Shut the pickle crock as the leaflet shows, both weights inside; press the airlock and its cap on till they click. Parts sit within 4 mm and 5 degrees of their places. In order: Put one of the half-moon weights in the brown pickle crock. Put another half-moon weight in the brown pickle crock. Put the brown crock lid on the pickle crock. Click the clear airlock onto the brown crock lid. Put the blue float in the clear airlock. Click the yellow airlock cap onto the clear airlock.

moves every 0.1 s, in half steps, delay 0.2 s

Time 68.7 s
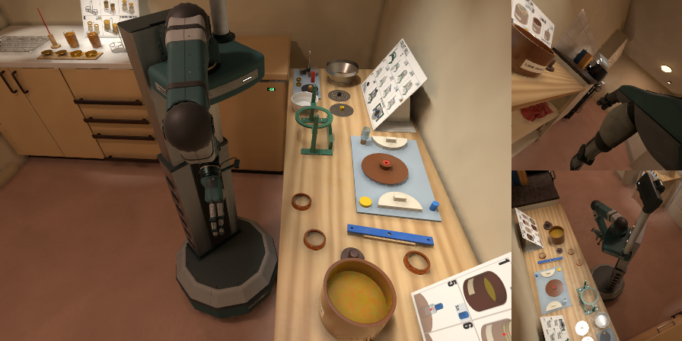C544 R465682384508588453507453412096t515488623i521606624m504606625e462586372

hold
Rm500498500
Ri498500500m500481499
Ri496500500m500456485
Ri495500500m501444462
Ri496500500m502456456
Rm502480467
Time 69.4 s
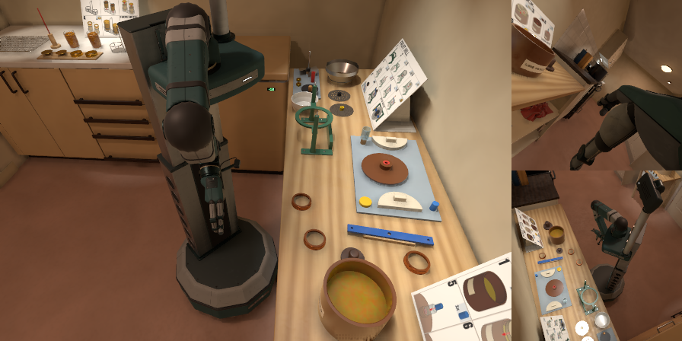C544 R465682384508588453507453412082t515488623i518606624m504564611e462586372

Rm501495485
Rm501498493
Rm500500495
Rm500500496 B500500497
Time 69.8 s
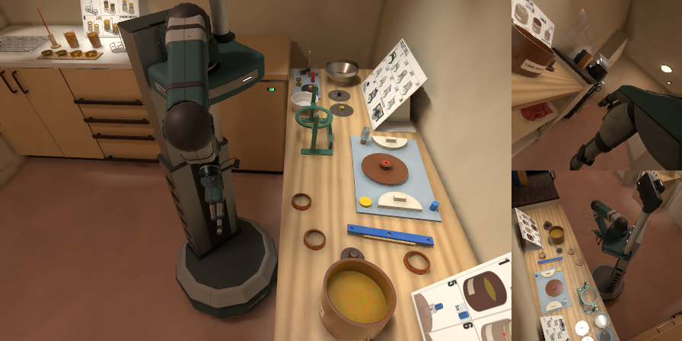C544 R465682384508588453507453412072t515488623i516605624m506544578e462586372

B499500490
B498500480
B497500469
B496500459
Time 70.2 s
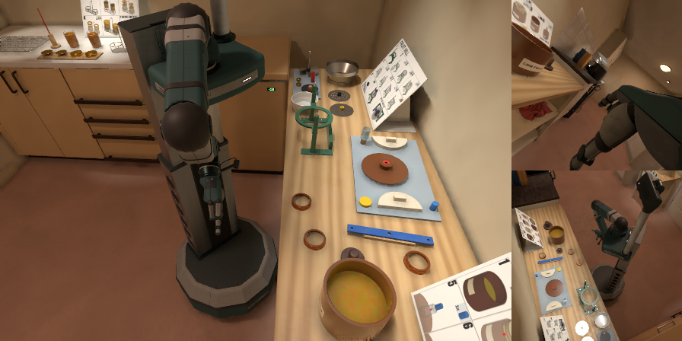C544 R463682384507588453504453412072t515488623i516605624m506544574e459586372

R498500499 B496500450
B495500442
B494500435
B493500429
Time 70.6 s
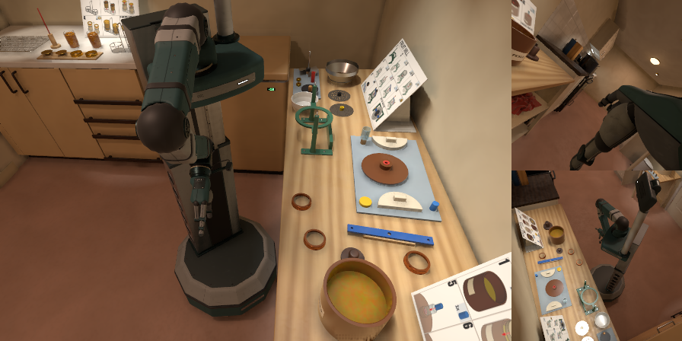C544 R450682383500588453492453412072t515488623i516605624m506544574e445586372

B493500424
B493501420
B493501418
B493501417
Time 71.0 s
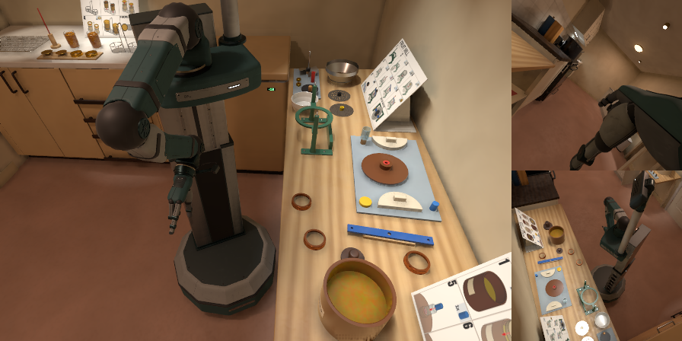C544 R430682387490588454473453416072t515488623i516605624m506544574e423586376

R499500502 B492501418
B492501419
B493501422
R500500500500500500500 B494501426
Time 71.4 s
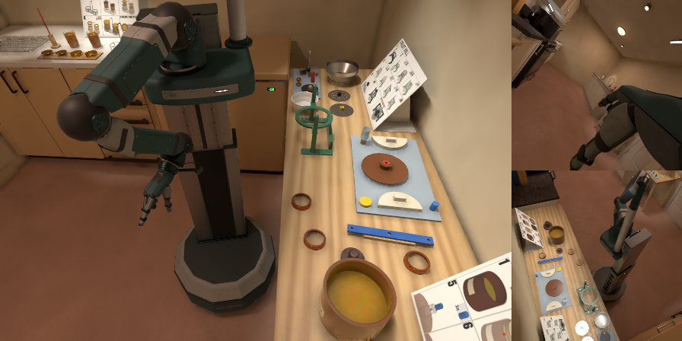C544 R410682395479588458453453425072t515488623i516605624m506544574e400586386

B494501432
B494500438
B495500446
B496500454
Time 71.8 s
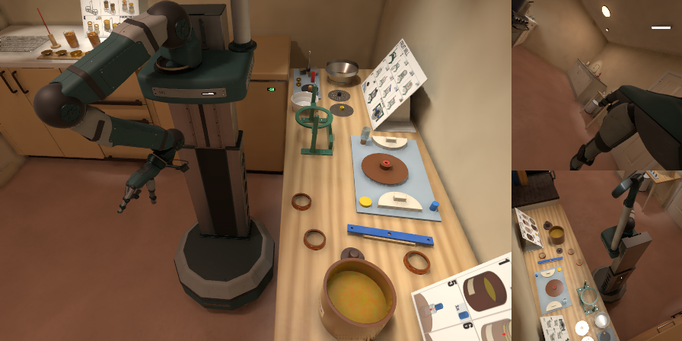C544 R394682405471588463439453436072t515488623i516605624m506544574e383586399

B497500463
B498500473
B498500484
R503500499 B500500494
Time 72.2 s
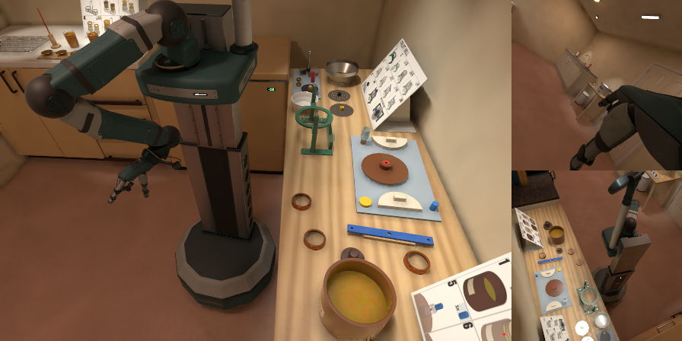C544 R387682412467588466432453443072t515488623i516605624m506544574e375586407

B508500499
R501500498 B521500501
B534500500
B546500500
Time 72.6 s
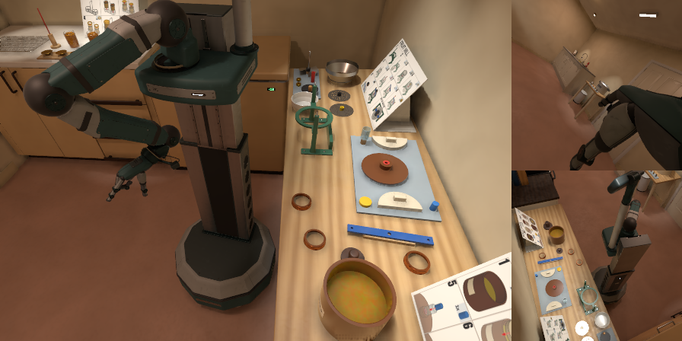C544 R386682410466588466432452444072t515488623i516605624m506544574e374586404

B556500500
B562500500
B563500500
B563500500
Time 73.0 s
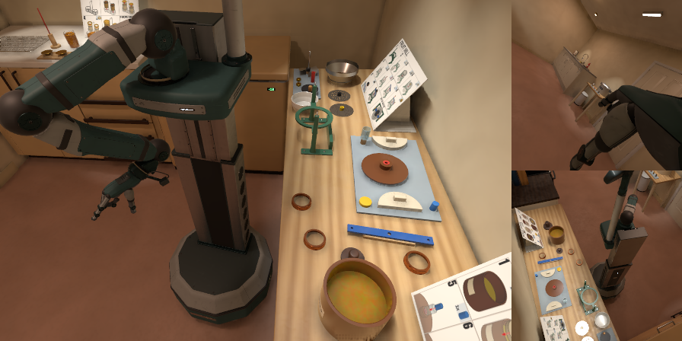C544 R380682388466588466432453444072t515488623i516605624m506544574e368586383

B559500500
B551500500
B540500500
B528500500
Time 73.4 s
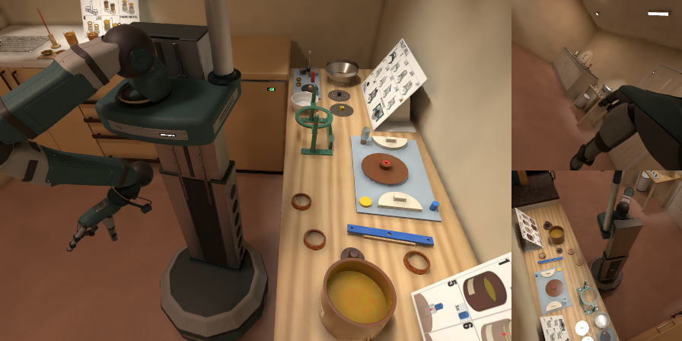C544 R373682364466588467432453444072t515488623i516605624m506544574e361586359

B514500500
B504500502
B500500507
B501500514
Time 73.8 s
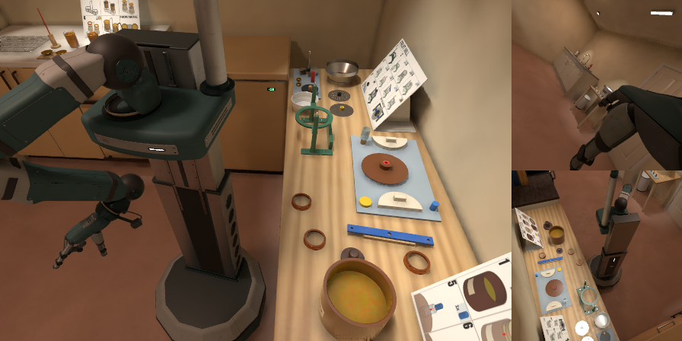C544 R371682357466588467432453444072t515488623i516605624m506544574e359586352

B501500521
R499500497500500500500 B502500527
B502500533
B503500539
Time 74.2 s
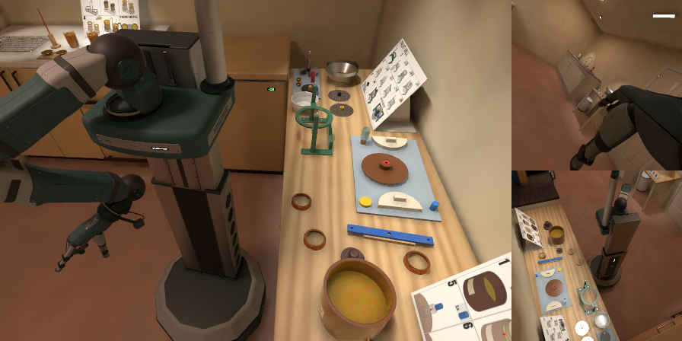C544 R374682353468588465435453440072t515488623i516605624m506544574e363586348

B503500545
R501500498 B504500550
B505500555
B505500561
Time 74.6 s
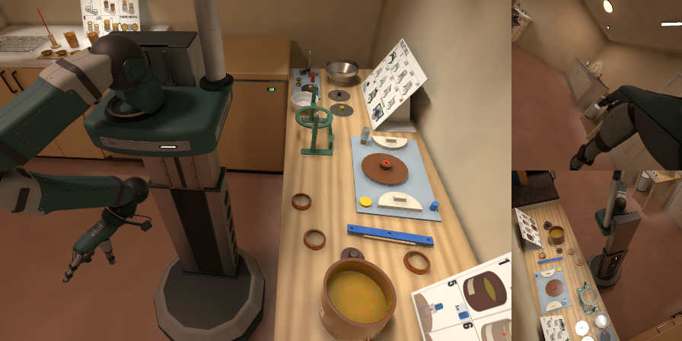C544 R383682346473588461443453433072t515488623i516605624m506544574e373586339

B505500565
B505500569
B506500573
B506501577
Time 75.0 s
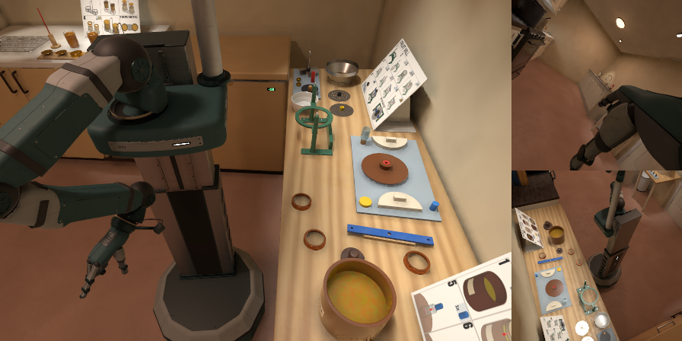C544 R396682339480588457455453424072t515488623i516605624m506544574e384586331

B506501580
B507501583
R502500501 B507501584
B507501586
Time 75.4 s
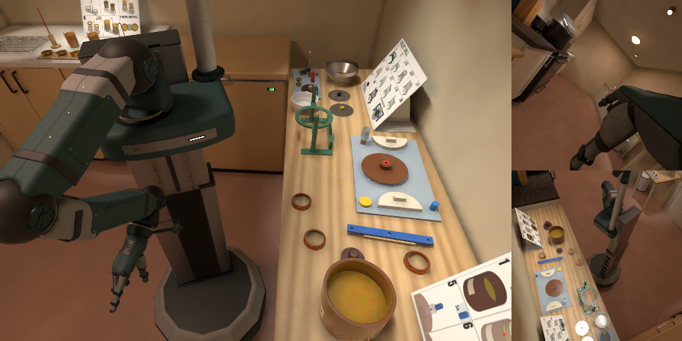C544 R418682331491588453476453415072t515488623i516605624m506544574e411586320

B507501587
B507501588
B507501588
B507501588
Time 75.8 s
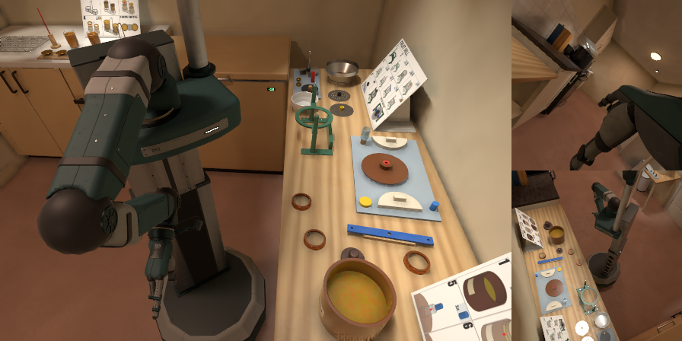C544 R441682329504588453498453412072t515488623i516605624m506544574e437586317

B506501587
B506501585
B506501584
B507501582
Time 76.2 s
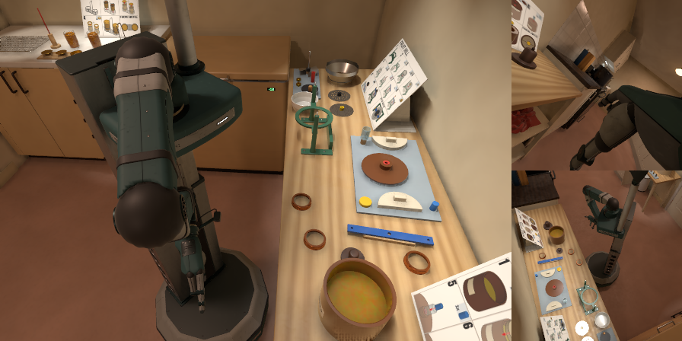C544 R463682333516588455521453414072t515488623i516605624m506544574e463586320

B506501579
B506501575
B505501572
B505501568
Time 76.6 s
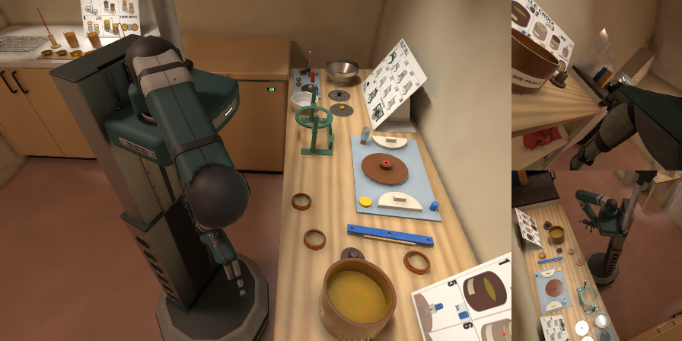C544 R483682342526588460540453421072t515488623i516605624m506544574e485586329

B505501564
B505501559
B504501554
R500500500 B503501549
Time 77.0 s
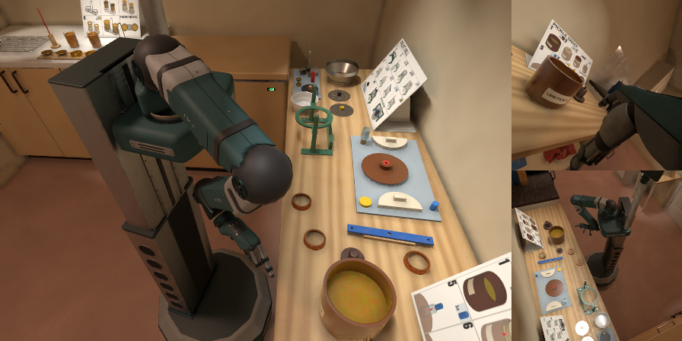C544 R497682352533588466554453431072t515488623i516605624m506544574e501586340

B503501543
B503501537
B502501531
B502501525
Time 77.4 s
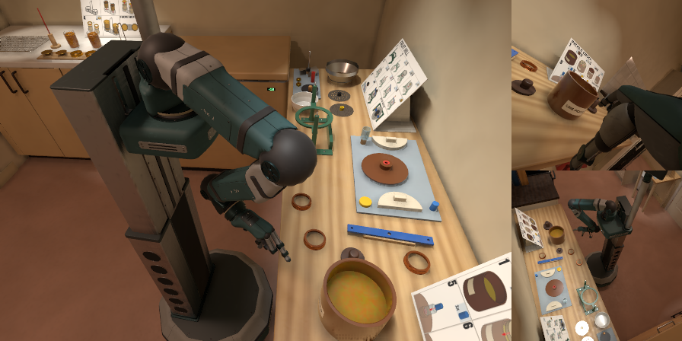C544 R505682361537588470563453438072t515488623i516605624m506544574e511586349

R498500499 B501501519
B501501512
B500501506
hold
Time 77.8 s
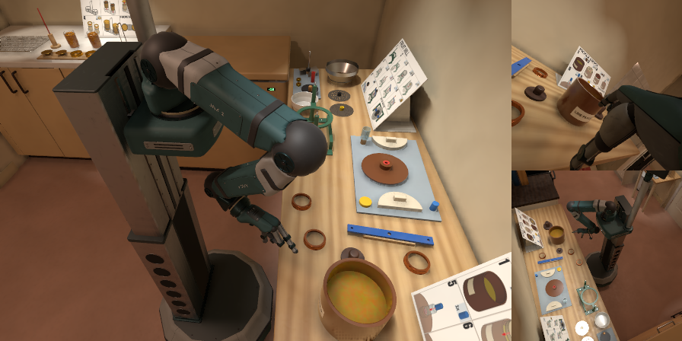C544 R508682364539588472566453442072t515488623i516605624m506544574e515586353

hold
R513494506502496501500 B500500500
R533490512503488502500t500502501i500498501
R563496524507480504500
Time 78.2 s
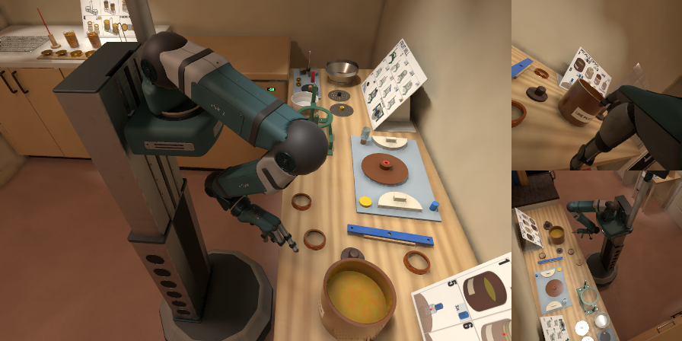C544 R509682365539588473567453443072t515488623i516605624m506544574e516585354

R586506536508474505500t500504501i500496501
R599514542510470506500t500507502i500490503m500500499
R603518547511472509500t500504501i500497501m500499500
R604518550511474509500t500507502i500496501m500500499
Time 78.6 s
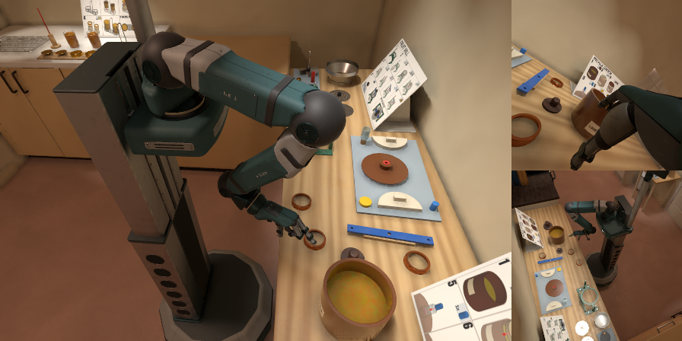C544 R525683372539591485578459453065t515491624i516598626m506544574e525574367

R605516551509476508500t500502500i500502499m500500501
R605516551508478510500t500504501i500497501m500500499
R604516552508480510500t500514502i500487502m500500497
R604514552508484510500t500501499i500499499m500500501
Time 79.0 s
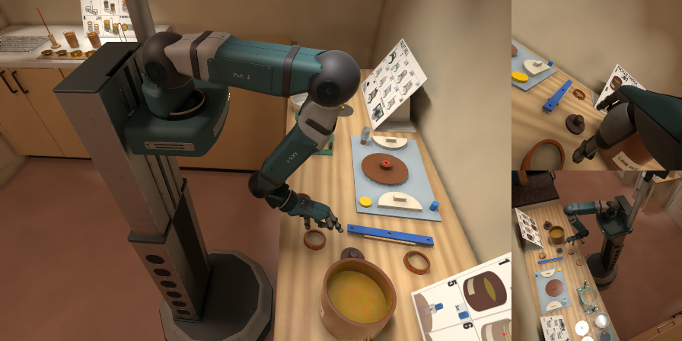C544 R547687383534594497588467465058t515497625i516596626m506544574e532564382

R604510552508486510500t500498498m500500501
R604508552507486512500
R604506552507488512500t500499499i500501499
R604504552507490512500t500501500
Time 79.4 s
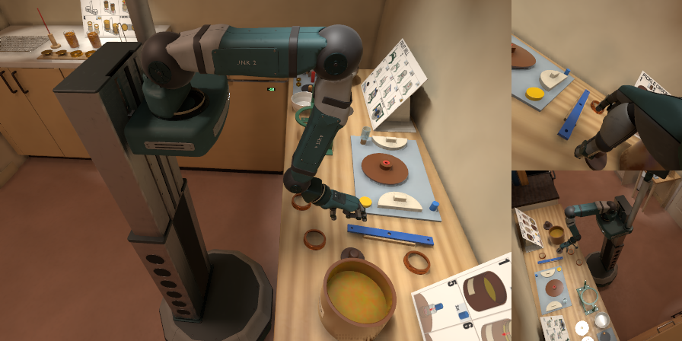C544 R569690394527596505593475474055t515499625i516594626m506543574e534559394

R604500552505490510500t500511501i500490501m500500498
R605498555505490510500t500504500i500496500m500500501
R604500557506492513500t500503500i500497500m500500501
R601502558506494513500t499501499i499499499
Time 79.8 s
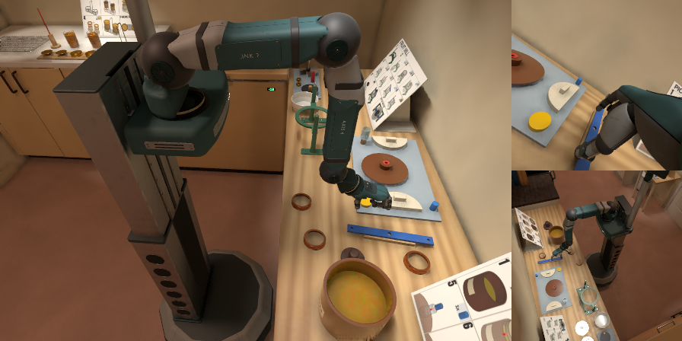C544 R590691405518598511597484480046t515505625i516588626m506543573e535558402

R598504558506496513500t499503500i499497500
R586510555505496515500t500503500
R570516550503496514500t500504500i500496500
R546518539503498509500
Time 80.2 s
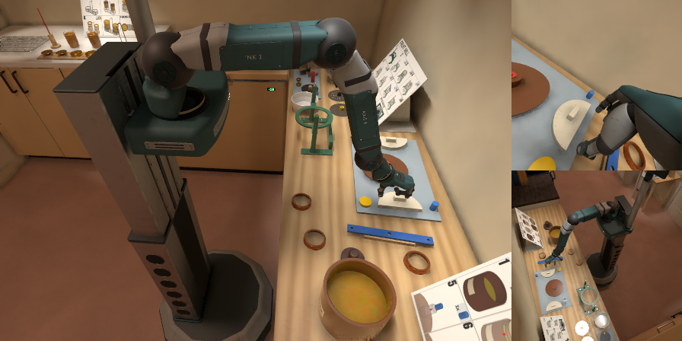C544 R610692417507599515598496483043t515507625i515586626m506543575e535565409

R527518529503500507500t500503500i500497500
R512510515t500501500
Rt501509499i501491499m500500498
Rt500502500i500499500m500500499
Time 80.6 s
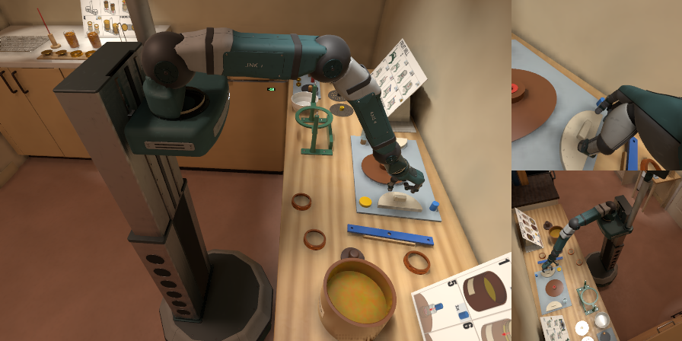C544 R617695424501599517599502484038t515510625i515582626m506543575e535573412

R498500499500500500500t501507499i501493499m500500499
Rt500498500i500504500m500500501
Rt500498500
hold
hold
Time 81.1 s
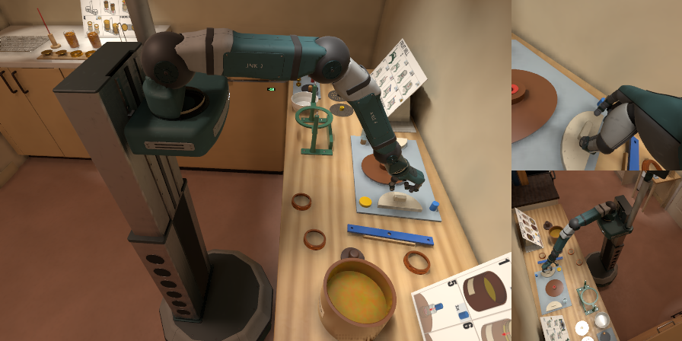C544 R617695424501598517599502484031t516515624i516578625m506543574e535573412

R503512495503504499500t500502500i500499500
R505524492503506499500t500501500i500499500
R504532493503504499500t500506500i500495500m500500499
R502532497t500503500i500497500m500500501
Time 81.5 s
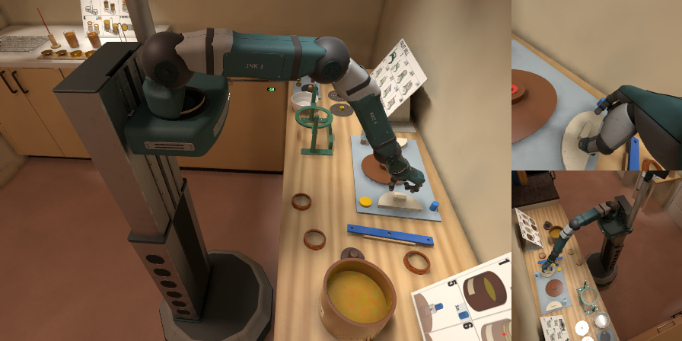C544 R617697423501598518598502482034t515513624i515581625m506544574e535576411

R501530498t500505500i500496500m500500499
R501524498t500499500i499500500m500500501
R498514499t500499500
R498506499t500499500
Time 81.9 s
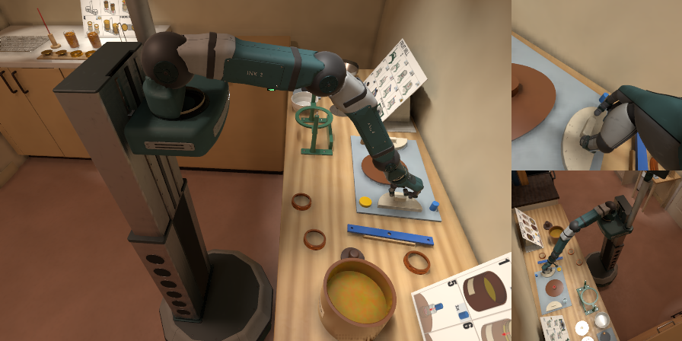C544 R618703423502598519598502481028t515517624i515577625m506544574e534583411

hold
Rt500505500i501495500
hold
hold
